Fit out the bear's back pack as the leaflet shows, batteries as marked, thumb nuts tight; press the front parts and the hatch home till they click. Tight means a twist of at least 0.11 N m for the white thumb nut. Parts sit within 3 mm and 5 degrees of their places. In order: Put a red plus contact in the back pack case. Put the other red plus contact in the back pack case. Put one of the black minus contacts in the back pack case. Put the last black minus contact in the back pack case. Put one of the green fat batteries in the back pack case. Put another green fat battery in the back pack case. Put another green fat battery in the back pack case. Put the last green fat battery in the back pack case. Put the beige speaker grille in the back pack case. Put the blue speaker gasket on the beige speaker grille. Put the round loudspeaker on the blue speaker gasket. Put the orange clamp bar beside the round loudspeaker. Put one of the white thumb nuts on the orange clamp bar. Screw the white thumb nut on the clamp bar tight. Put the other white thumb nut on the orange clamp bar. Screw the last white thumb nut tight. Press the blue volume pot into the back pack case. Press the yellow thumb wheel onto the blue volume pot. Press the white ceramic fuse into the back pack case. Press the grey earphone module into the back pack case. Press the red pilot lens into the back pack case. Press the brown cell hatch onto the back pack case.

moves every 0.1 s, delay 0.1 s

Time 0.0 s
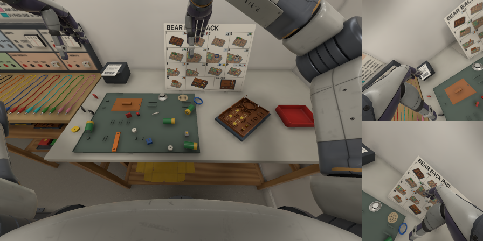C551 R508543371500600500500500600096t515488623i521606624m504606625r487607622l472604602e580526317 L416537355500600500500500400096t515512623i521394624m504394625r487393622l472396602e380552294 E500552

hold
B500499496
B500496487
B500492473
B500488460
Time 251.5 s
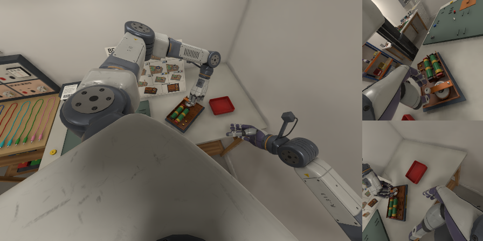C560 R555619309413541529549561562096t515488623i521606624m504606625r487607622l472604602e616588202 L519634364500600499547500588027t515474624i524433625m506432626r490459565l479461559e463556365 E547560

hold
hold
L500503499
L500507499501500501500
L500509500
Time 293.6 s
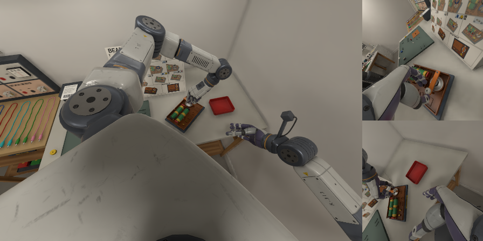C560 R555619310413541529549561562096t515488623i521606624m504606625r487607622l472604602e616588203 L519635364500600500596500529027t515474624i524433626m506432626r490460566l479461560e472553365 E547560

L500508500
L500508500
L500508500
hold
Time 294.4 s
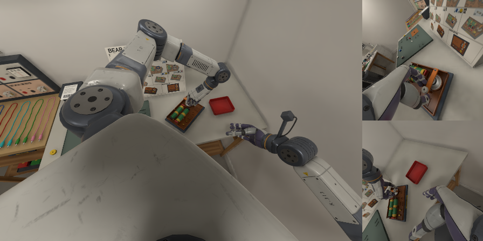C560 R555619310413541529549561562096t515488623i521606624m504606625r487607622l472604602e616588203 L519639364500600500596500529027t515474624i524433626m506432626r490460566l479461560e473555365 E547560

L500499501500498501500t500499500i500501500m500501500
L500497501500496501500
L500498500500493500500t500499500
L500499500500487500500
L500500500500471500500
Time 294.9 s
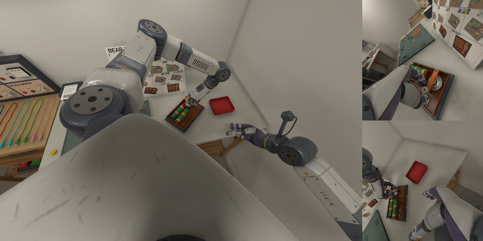C560 R555619310413541529549561562096t515488623i521606624m504606625r487607622l472604602e616588203 L519639364500600500594500534025t515473624i524434626m506433626r490460566l479461560e473555365 E547560

L500500500500455500500e484503500
L499500500500447499500
L499500500500446499500
L499500500500445500500e465501499
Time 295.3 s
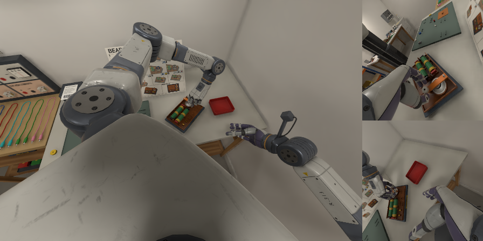C560 R555620310413541529549561562096t515488623i521606624m504606625r487607622l472604602e616589203 L519639364500600500563500578025t515473624i524434626m506433626r490460566l479461560e467558365 E547560

L499500499500445500500
L500500499500445499500
L500500500500446499500e455495493
L499500500500447499500
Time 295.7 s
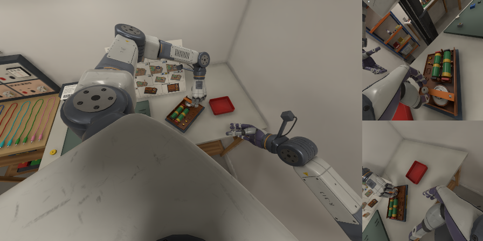C560 R555619310413541529549561562096t515488623i521606624m504606625r487607622l472604602e616588203 L519639363499600500491500600025t515473624i524434626m506433626r490460566l479461560e452558363 E547560

L500499500500449499500
L500499499500453499500
L500499499501458499500
L500500499501465499500
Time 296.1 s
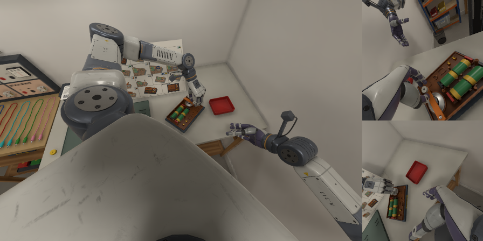C560 R555619310413541529549561562096t515488623i521606624m504606625r487607622l472604602e616588203 L519639364499600500427500568025t515473624i524434626m506433626r490460566l479461560e435555359 E547560

L500500499500469499500e483492493
L501500499500474499500
L501499500500478499500
L500500499500481500500
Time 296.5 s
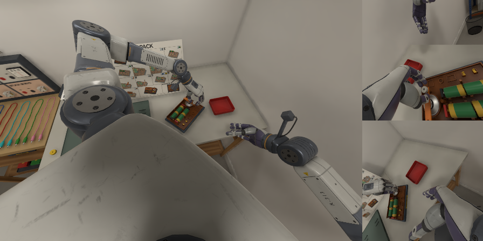C560 R555619310413541529549561562096t515488623i521606624m504606625r487607622l472604602e616588203 L519638363500600500405500530025t515473624i524434626m506433626r490460566l479461560e427552356 E547560

L500500499500482500500
L500500500500483500500
L500500500500484500500
L500500500500485500500
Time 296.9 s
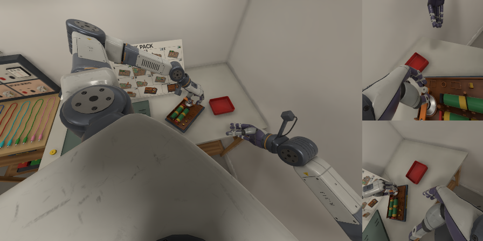C560 R555619310413541529549561562096t515488623i521606624m504606625r487607622l472604602e616588203 L519638363500600500400500504025t515473624i524434626m506433626r490460566l479461560e424551355 E547560

L500500500500486500500
L500500500500491500500
hold
hold
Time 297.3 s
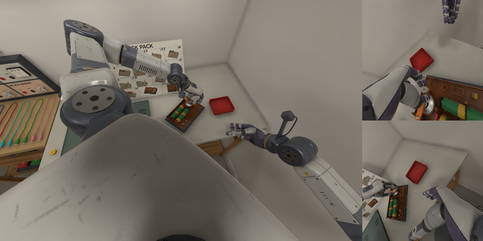C560 R555619310413541529549561562096t515488623i521606624m504606625r487607622l472604602e616588203 L519638363500600500401500486025t515473624i524434626m506433626r490460566l479461560e423551354 E547560

hold
L500501501t500495500i500506500m500506500
L500502501
L500502500500501500500t500495500i500506500m500506500
Lt500495500i500506500m500506500
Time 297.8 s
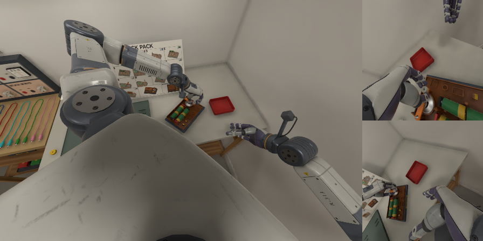C560 R555619310413541529549561562096t515488623i521606624m504606625r487607622l472604602e616588203 L519639363500600500401500485017t515469624i524438626m506438626r490460566l479461560e423552354 E547560

L500501500500502500500t500496500i500506499m500502499
L500501500500503500500t500501500i500507500
L500501500500508500500t501489497i499505498m500507497r500500499l500500499
L499500500500514500500t502480493i498508496m499511496r500500497l500500497
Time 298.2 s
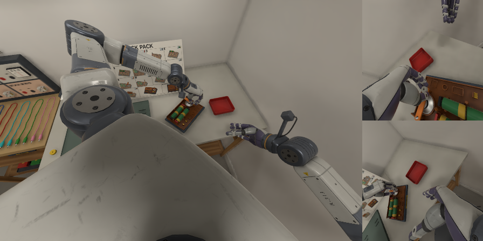C560 R555619310413541529549561562096t515488623i521606624m504606625r487607622l472604602e616588203 L519639363500600500401500488011t515468625i524443626m506440626r490460566l479461560e423552354 E547560

R500500500 L499500500500518500500t502478492i498508495m499511495l501500497
L500500500500519500500i498510496m499512495r500500497
L500500500500520500500t501481493r500500497l501499498
L500500500500523500500l501500498
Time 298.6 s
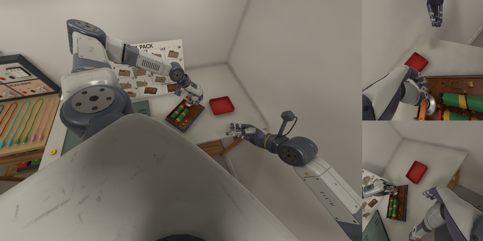C560 R555619310413541529549561562096t515488623i521606624m504606625r487607622l472604602e616588203 L519639363500600500401500511007t517465624i524444625m506441625r490460563l479461557e425552355 E547560

L500500499500526500500t499481493r500500497l500500498
L500500499500528500500e517501508
L500500499500530500500t496481493m500509496r500499497l500500498
L500500500500530500500t496478491i497510496m500511495l500499498
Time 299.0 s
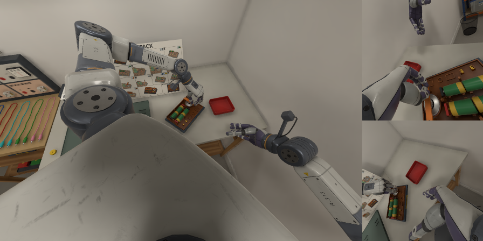C560 R555619310413541529549561562096t515488623i521606624m504606625r487607622l472604602e616588203 L519639363500600500410500544006t519465624i525445625m505443625r490460559l479460554e430553357 E547560

L500500500500530500500t495480492i497508497l500499498
L500500501500530500500t494478490i497509496m500512494r500499499
L500500501500530500500t493476489i497511495m500513493l500499499
L500499501500528500500t492476489m500514493r499499499
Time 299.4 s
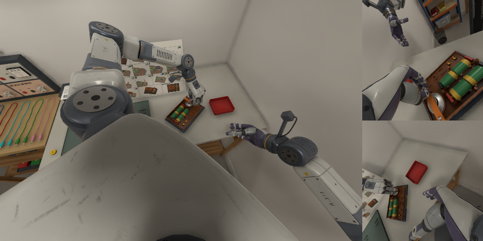C560 R555619310413541529549561562096t515488623i521606624m504606625r487607622l472604602e616588203 L519639363500600500437500578003t522463624i523446625m505443625r490459557l478459552e438555360 E547560

L502499502501522500500t491478490i498508497r499499499
L503499503501515501500t497479491i498509497r500499499
L503499502501511501500
L502499503501509500500i498511495m501514493r500499500e511497503
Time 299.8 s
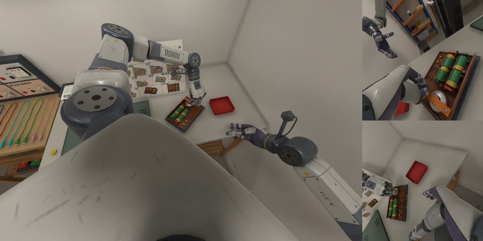C560 R555619310413541529549560562096t515488623i521606624m504606625r487607622l472604602e616588203 L519639363500600500465500594000t523455621i522448624m504444625r490458556l478458551e446557362 E547560

L501500503500509500500t494484492i498513494m501514493
L501500503501511500500
L501500503501517500500
L501500504501524500500
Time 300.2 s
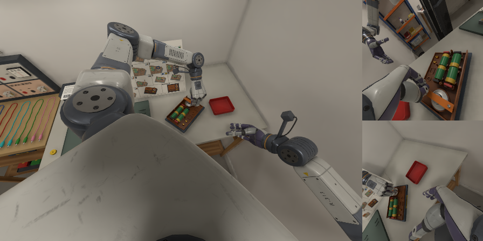C560 R555619310413541529549560562096t515488623i521606624m504606625r487607622l472604602e616588203 L519639363500600499479500598000t526452620i522447625m507446625r490457556l478458551e450556364 E547560

L501500505501528500500t493485493
L501500505501530500500
L501499505501530500500e523497502
L500499505501529500500e523497502
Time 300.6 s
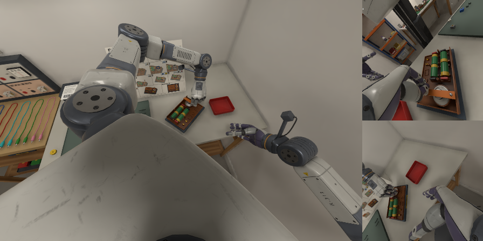C559 R555619310413541529549560562096t515488623i521606624m504606625r487607622l472604602e616589203 L519640363500600499517501599000t527450619i523445625m507448624r490457556l478458551e458558365 E547560

L501499505501529500500i498516494e520496501
L501499506501530500500e518498500
L501499506501530500500i497518493e517496500
L502499506502529500500t491488494m498509495
